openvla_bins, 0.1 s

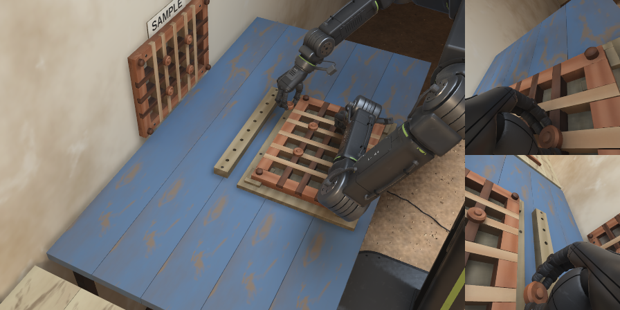R 172 -155 1584, -1 71 71, -85 37 -38, 23, tips 12 20 104, 21 55 106, 5 56 105, -9 35 47, -18 35 42. L 342 -58 1548, -1 71 71, 10 71 -70, 25, tips 13 -19 105, 20 -57 106, 5 -57 105, -9 -36 48, -19 -35 43. Base. Camera 1102, 1 -71 -71

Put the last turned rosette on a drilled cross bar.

128 128 128 128 128 128 25 128 128 128 128 128 128 128 128 128 128 128 128 128 128 128 128 125 124 128 128 128 88 128 129 128 128 128 128 128 128 128 128 128 128 128 128 128 128 128 128
